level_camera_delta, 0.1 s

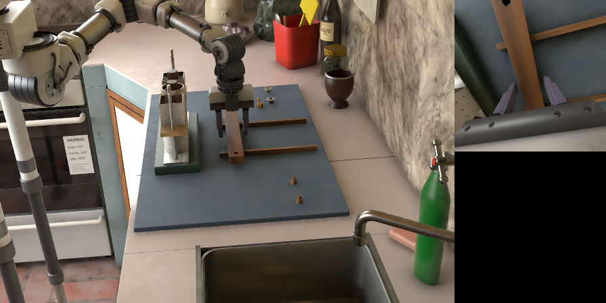R -25 725 1450, 0 100 0, 100 0 5, 54. Base. Camera 767, -3 48 88, 100 6 0

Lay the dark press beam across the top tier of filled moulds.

R500504500500500500500 B500500500
